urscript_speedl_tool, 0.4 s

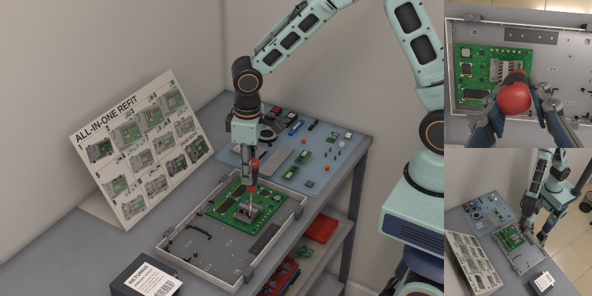R 39 884 1079, 1 100 2, -25 2 -97, 30. Base. Camera 1077, -2 60 80, 100 3 0

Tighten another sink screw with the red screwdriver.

speedl(in_tool([0.000, 0.000, 0.025, 0.00, 0.01, 0.78]), a=5)
rq_move(216)
set_base([0.000, 0.000, 0.000])
